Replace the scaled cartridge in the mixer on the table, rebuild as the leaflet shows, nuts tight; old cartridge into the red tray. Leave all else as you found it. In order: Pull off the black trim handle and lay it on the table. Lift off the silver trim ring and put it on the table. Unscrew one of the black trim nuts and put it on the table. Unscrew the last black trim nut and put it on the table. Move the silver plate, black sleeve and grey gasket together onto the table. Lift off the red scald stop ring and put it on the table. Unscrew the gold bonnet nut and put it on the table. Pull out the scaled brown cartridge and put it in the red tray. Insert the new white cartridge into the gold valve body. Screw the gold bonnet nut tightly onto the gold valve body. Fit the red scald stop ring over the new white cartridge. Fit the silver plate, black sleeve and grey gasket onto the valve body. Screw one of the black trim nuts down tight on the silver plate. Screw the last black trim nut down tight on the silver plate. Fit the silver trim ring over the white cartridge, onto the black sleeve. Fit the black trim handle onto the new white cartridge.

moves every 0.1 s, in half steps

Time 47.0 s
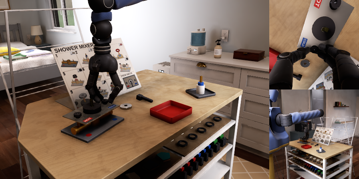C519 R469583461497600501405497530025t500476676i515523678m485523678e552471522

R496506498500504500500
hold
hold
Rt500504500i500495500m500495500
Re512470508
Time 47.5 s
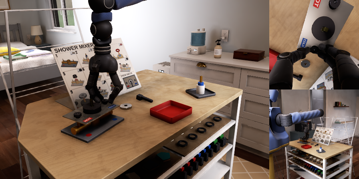C519 R469583461497600501405497530024t500476676i515522678m485523678e551471522

R496506500m500495500
Rt500499500i500495500m500495500
Rt500499500i500495500m500495500
R496504500m500495500
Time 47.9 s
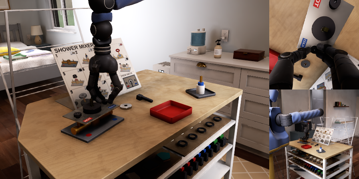C519 R469583461497600501405497530017t500477676i515517678m485517678e551469521

Ri500501500m500494500
Rt500502499i500498499m500498499
Rt500508497i500494497m500494497
Rt500510497i500491497m500493496
R496504500500482498500e510460504
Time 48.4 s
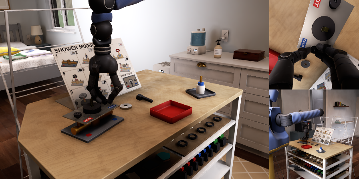C519 R469584461497600501404497529013t500479676i515516678m485514678e551469521

R496502500500446498500m500493497e512442502
R498502500500418500500
R498502500500406500500t500510496i500492497m500493497e516446505
R498502502500402498500t500511495i500490496m500491496
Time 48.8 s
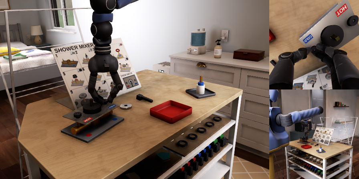C519 R469583461497600499405497470013t500480676i515515678m485514677e551461519

R496502500500404498500t500512495i500489495m500490496
R496502500500410500500
R496502502500410500500i500489496
R496502500500406500500
